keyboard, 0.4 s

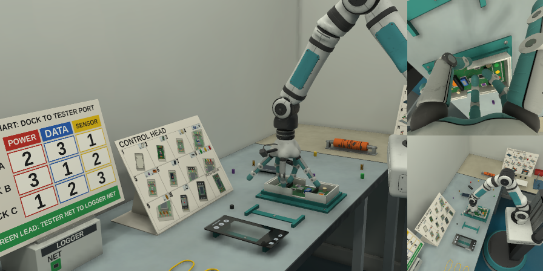R 256 543 1480, 0 100 1, 31 -1 95, 30, tips 0 -23 146, 112 -37 129, 14 18 146, -13 18 146, -109 -36 132. Base. Camera 616, -1 25 97, 100 3 0

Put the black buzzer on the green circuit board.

> a108 f9 s31 q21 little -1 0 -1
